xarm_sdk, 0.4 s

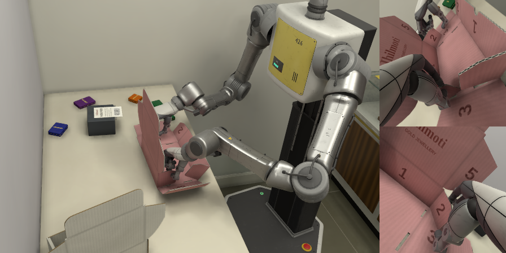R 571 -196 38, 38 1 -93, 92 4 38, 35, tips 14 16 125, 16 87 126, 7 47 80, -11 43 71. L 604 63 44, 30 4 -95, -13 99 0, 0, tips 19 -44 121, 20 -58 123, 7 -49 68, -11 -46 61. Base. Camera 1066 1034 1037, -39 -72 -58, -90 43 7
right.set_servo_cartesian([571.3, -196.4, 38.0, 157.7, 0.4, 92.3])
right.set_gripper_position(285)
right.move_thumb(13.7, 15.9, 125.0)
right.move_index(15.6, 86.7, 126.4)
right.move_middle(6.6, 47.1, 80.3)
right.move_ring(-10.8, 42.9, 70.9)
left.set_servo_cartesian([604.1, 63.0, 44.0, 179.9, 17.8, -172.6])
left.set_gripper_position(0)
left.move_thumb(18.7, -44.2, 121.3)
left.move_index(20.0, -57.7, 122.8)
left.move_middle(7.4, -49.0, 68.3)
left.move_ring(-11.1, -46.1, 60.7)
base.move(0.0, 0.0, 0.0)

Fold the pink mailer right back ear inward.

right.set_servo_cartesian([568.7, -138.1, 37.9, 157.8, 0.5, 91.5])
right.set_gripper_position(283)
right.move_thumb(13.4, 15.8, 124.6)
right.move_index(16.8, 85.0, 126.4)
right.move_middle(6.6, 46.7, 80.1)
right.move_ring(-10.8, 42.9, 71.0)
left.set_servo_cartesian([603.7, 63.1, 39.8, 179.8, 17.5, -172.6])
left.move_thumb(22.7, -70.3, 107.3)
left.move_index(24.7, -32.9, 105.1)
left.move_middle(7.4, -48.5, 68.6)
left.move_ring(-11.1, -46.1, 60.6)
